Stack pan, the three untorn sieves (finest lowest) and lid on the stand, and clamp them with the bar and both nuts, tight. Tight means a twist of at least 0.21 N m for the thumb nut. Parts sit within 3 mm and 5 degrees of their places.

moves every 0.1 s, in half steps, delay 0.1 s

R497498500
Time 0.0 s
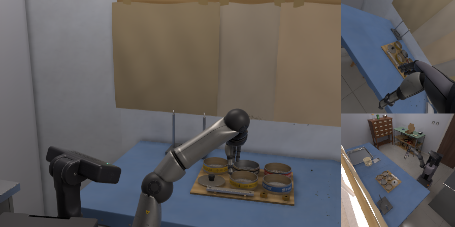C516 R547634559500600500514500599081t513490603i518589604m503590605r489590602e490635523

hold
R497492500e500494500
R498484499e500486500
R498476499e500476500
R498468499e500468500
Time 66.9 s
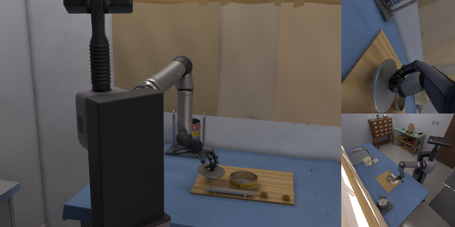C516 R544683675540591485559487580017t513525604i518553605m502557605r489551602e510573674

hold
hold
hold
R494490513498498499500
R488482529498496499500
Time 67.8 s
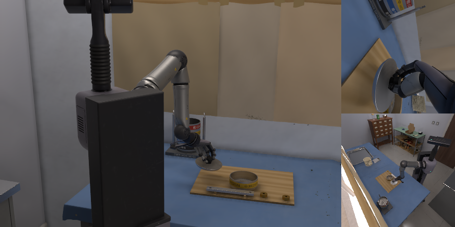C516 R541677686542590487553487584017t513525603i518553605m503557605r489551602e503566675

R461438609497480495500
R461436612497478495500t500515495r500499499
R461436612497478495500
R460438613498478496500
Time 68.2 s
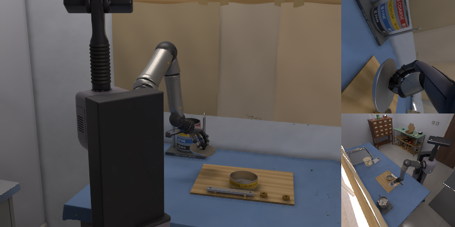C516 R536668703546588489544488589017t513525603i518553605m503557605r489550602e495560675

R460438613500480494500
R460440613500480494500
R461442615498478493500e432496508
R460446616497478495500e434506512
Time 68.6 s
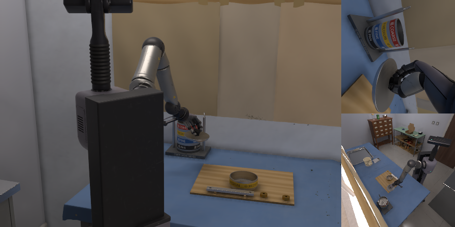C516 R530658722550587494533487593017t513525603i518553605m503557605r489550602e483555676

R463452619497478495500
R465460620498478496500
R469470621498480496500
R474478618500480494500
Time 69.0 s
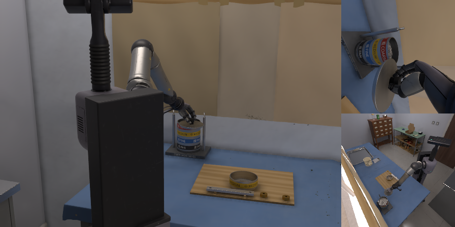C516 R523650745553585499520489597017t513525603i518553605m503557605r489550602e469560680

R482486612500482494500
R489490604498484496500
R500494595500486497500
R506498587500488497500
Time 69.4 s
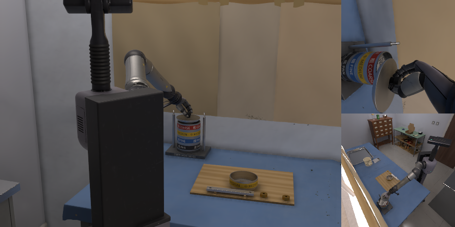C516 R522649761555584503511490599017t513525603i518553605m503557605r489550602e464569684

R509512563
R507524538
R503526515t499515496m501491497
R502520504
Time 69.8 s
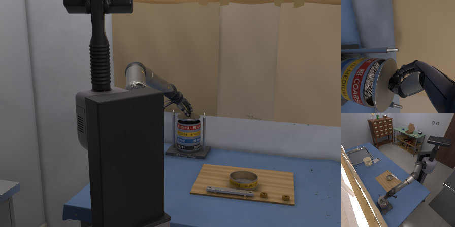C516 R523651772555583504507490599017t513525603i518553605m503557605r489550602e463582689

hold
R500502497
hold
Rt500516495i499493498r501497499
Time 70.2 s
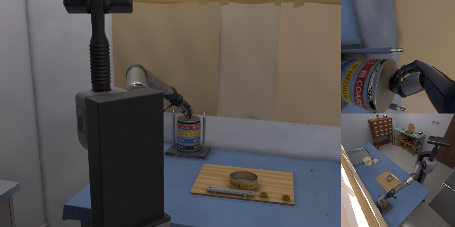C516 R523654772555583505507490599017t512525604i518552605m503557605r489551602e464585690

hold
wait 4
R501496496
hold
hold
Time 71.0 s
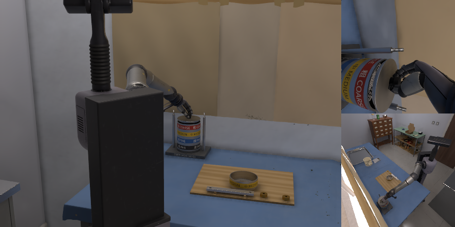C516 R523654772555583505507490599017t512525604i518553605m503557605r490550602e464585690

R498496496
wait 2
R497502497
R497510497501500498500
R497514497
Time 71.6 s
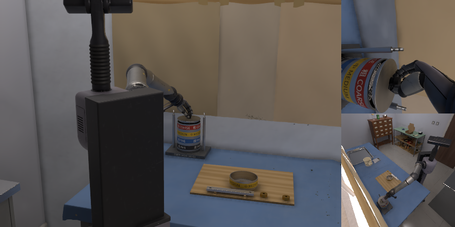C516 R523654772555583505507490599017t512525604i518553605m503557605r490550602e464584689

R497514497t501512496i499495498m501493497r500498499
R498510499t500504499i500498499m500498499r500499500
Rt500499500i500501500m500501500r500501500
Rt500498500i500502500m500502500r500503500
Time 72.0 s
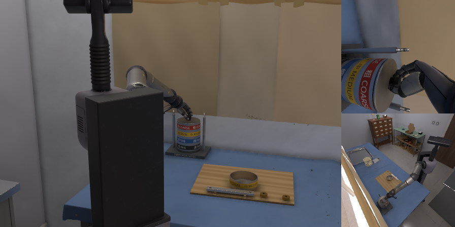C516 R523657772556583505507489599019t513524604i518553605m503557605r490550602e464587690

Rt500497500i500503500m500503500r500504500
Rt500496500i500504500m500504500r500505500
Rt500490500i500511500m500508500r500513500
Rt500489500m500505500r500511500
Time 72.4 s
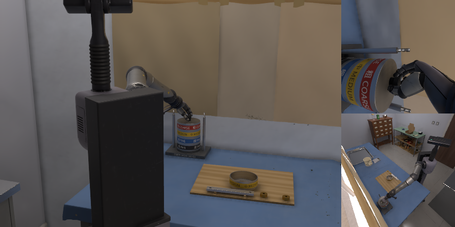C516 R523657772556583505507489599025t512521604i518556605m503561605r490554602e464587690

Rt500492500r500508500
Rt501495500i499502500
hold
hold
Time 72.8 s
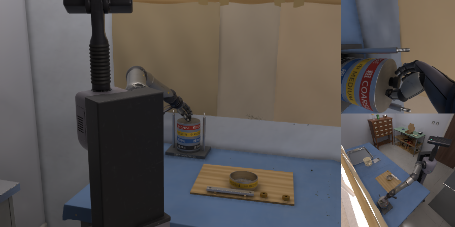C516 R523657772556583505507489599042t512511604i518566605m503566605r490565602e464587690

R500480494t501499501
R499462492
R503444476502500501500t501501501
R508442454t500501500
R521466421502502504500t500506499i500497500m500498499
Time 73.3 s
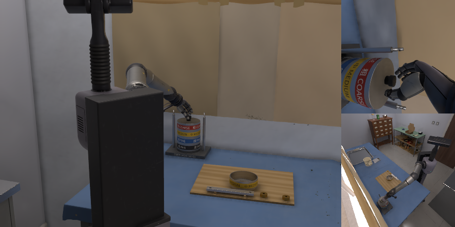C516 R523652771556583505507489599043t513510605i517566605m503566605r490565602e464582689

R532496393502504507500t500503500i500498501m500499500r500499500
R535522377501504508500t500506499i500497500m500498500
R533534370501502508500t499500500i500501500m500501500e636428438
R532536369501502508500t499500500i501500500m500499500r500499500
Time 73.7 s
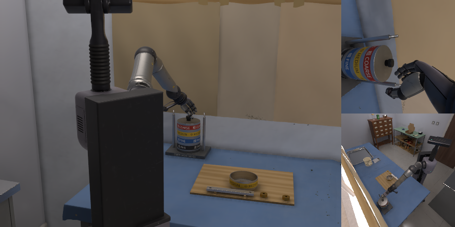C516 R529650753553585505509488599035t513516604i517563605m503564605r490565602e483561679

R532538366502502510500t500499500m501500500r500499500
R533538367502504510500t501505499i500497500m500498500e592478442
R534538366502504510500t500501500i500498500r500498500e562486456
R536536367501504508500t500506500i499497500r500499500e537492469
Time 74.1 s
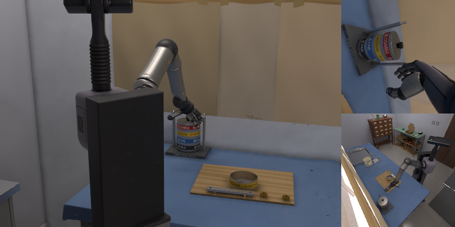C516 R534656734549587506511487599035t513516604i518563605m504564605r490564602e498556671

R536536367501504508500t500499500i500499500m500499500r500498500e524496481
R537536366501504508500t500499500r500499500e518504492
R537536366501504508500t500499500m500501500r500499500e512514505
R537536366502504510500m500499500e508526518
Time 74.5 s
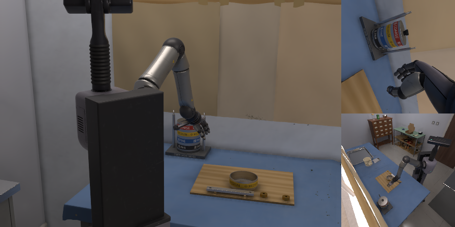C516 R541663709545589506514487598031t513518604i518561605m503562605r490562602e504556667

R537536366502504510500t500499500m500501500r500499500e506540529
R536536367502504510500t500504500i500497500m500499500e512556535
R537534366501504508500t500500501i500499500m500499500e529562525
R539534367501504508500t500506499i500497499m500498500
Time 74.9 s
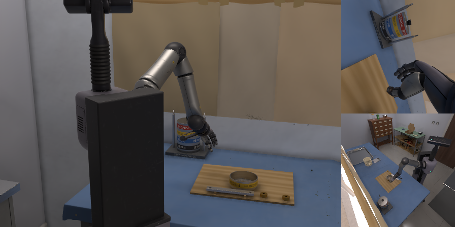C516 R547669687540591506517486598029t513519604i518560605m503562605r490561602e506564672

R540534365501504508500t500499500i500501500
R539536364501504508500t500498500
R539536367502504507500
R534540376502504507500
